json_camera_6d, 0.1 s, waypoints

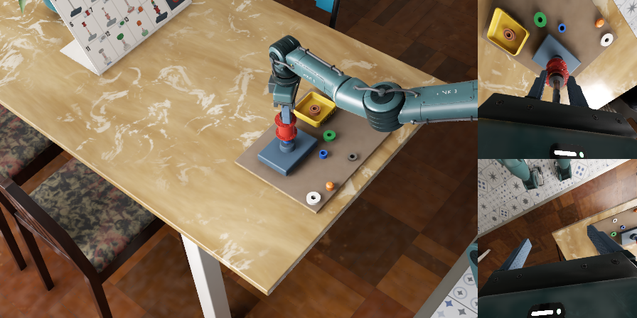R 617 -301 1724, 9 62 78, -79 52 -32, 110. L 127 -119 1881, 9 63 77, -25 77 -59, 40. Camera 1573, -9 -62 -78
{"right": {"position": [0.617, -0.301, 1.724], "rotation": [0.604, 0.585, -0.542, -0.791, 0.520, -0.322], "gripper": 0.110}, "left": {"position": [0.127, -0.119, 1.881], "rotation": [0.963, 0.141, -0.228, -0.252, 0.767, -0.590], "gripper": 0.040}}

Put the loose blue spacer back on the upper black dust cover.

{"right": {"position": [0.617, -0.301, 1.724], "rotation": [0.604, 0.585, -0.541, -0.791, 0.520, -0.322], "gripper": 0.110}, "left": {"position": [0.179, -0.112, 1.871], "rotation": [0.964, 0.146, -0.224, -0.253, 0.768, -0.588], "gripper": 0.040}}
